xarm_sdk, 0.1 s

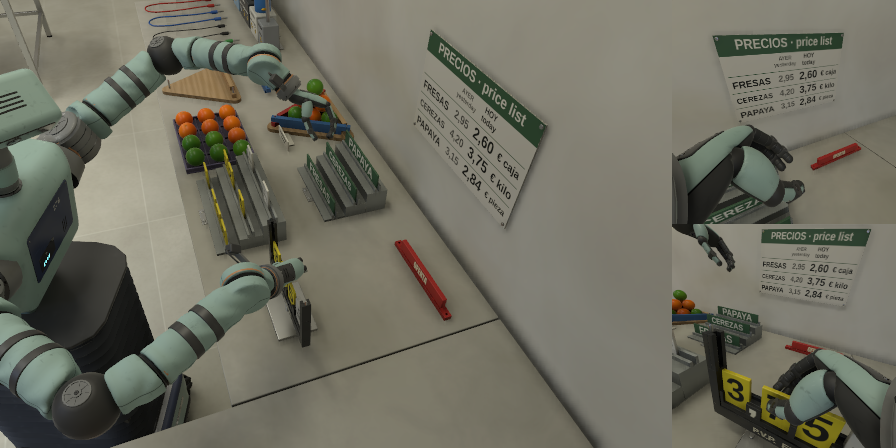R 609 -47 118, -16 59 -79, 93 35 7, 9, tips 13 28 104, 17 49 105, 3 49 105. L 679 233 275, 23 -60 -77, -93 -36 0, 24, tips 13 -21 104, 18 -58 106, 3 -57 105. Base. Camera 673 -721 922, 4 71 -70, 100 -1 5
right.set_servo_cartesian([609.5, -46.6, 118.4, 174.7, -37.5, 114.0])
right.set_gripper_position(95)
right.move_thumb(12.9, 27.7, 104.2)
right.move_index(17.0, 49.3, 105.4)
right.move_middle(3.2, 49.3, 105.5)
left.set_servo_cartesian([678.7, 233.4, 274.5, 180.0, -39.9, -69.2])
left.set_gripper_position(252)
left.move_thumb(13.0, -21.0, 104.2)
left.move_index(17.9, -57.8, 105.6)
left.move_middle(3.2, -57.2, 104.9)
base.move(0.0, 0.0, 0.0)

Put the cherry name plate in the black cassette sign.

right.set_servo_cartesian([608.7, -46.8, 132.8, 174.6, -37.6, 114.0])
right.set_gripper_position(252)
right.move_thumb(12.9, 21.5, 104.1)
right.move_index(17.0, 57.6, 105.4)
right.move_middle(3.2, 57.5, 105.5)
left.set_servo_cartesian([679.0, 241.1, 266.9, 180.0, -39.9, -69.2])
left.set_gripper_position(251)
left.move_thumb(13.1, -20.4, 104.5)
left.move_index(17.5, -58.3, 105.2)
left.move_middle(3.2, -57.0, 105.0)
